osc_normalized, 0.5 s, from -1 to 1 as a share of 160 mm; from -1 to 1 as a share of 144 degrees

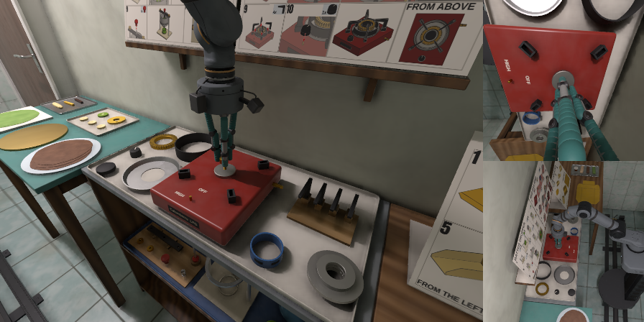R 633 -58 113, 0 0 -100, 70 71 0, 21. Base. Camera 250 -372 434, 69 46 -56, 56 -83 0

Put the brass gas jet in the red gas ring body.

[0.009, -0.018, -0.085, 0.000, 0.001, 0.144, 0.99, 0.000, 0.000, 0.000]
